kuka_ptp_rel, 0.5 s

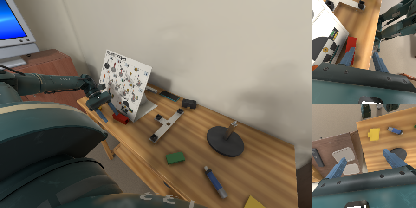R joints 87 52 -59 121 -76 115 -108, 358 -213 253, 0 0 -100, 0 100 0, 110. L joints 65 95 -93 77 -38 83 -120, 296 503 53, 2 -71 -70, -100 -5 2, 55. Torso joints 355. Base. Head 39 39. Camera 96 53 493, 60 48 -63, 62 -78 0

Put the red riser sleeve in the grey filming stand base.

R: PTP_REL {A1 3.80, A2 6.65, A3 -4.52, A4 -0.05, A5 1.15, A6 -2.45, A7 -6.16}
L: PTP_REL {A1 3.64, A2 -0.38, A3 0.88, A4 -3.15, A5 -1.51, A6 3.63, A7 2.66}
L: GRIP(37.7)
